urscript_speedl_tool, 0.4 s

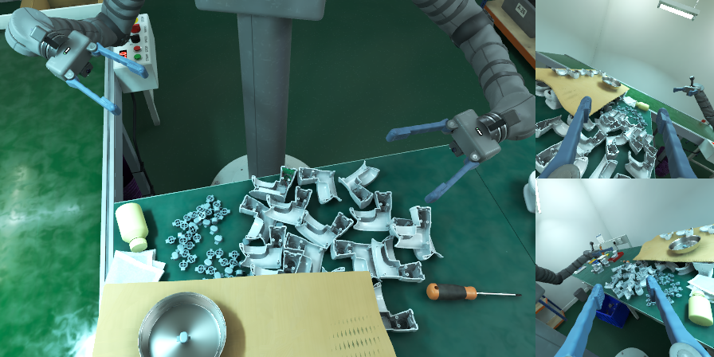R -294 586 635, 86 21 -47, -51 30 -80, 82. L 273 620 463, -90 8 -42, -43 -24 87, 124. Camera 872, 0 82 57, 100 0 0

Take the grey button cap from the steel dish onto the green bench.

speedl(in_tool([0.073, 0.150, 0.196, -0.59, -0.58, 0.16]), a=5) # right
rq_move(202) # right
speedl(in_tool([0.000, 0.000, 0.000, 0.00, 0.00, 0.00]), a=5) # left
rq_move(0) # left
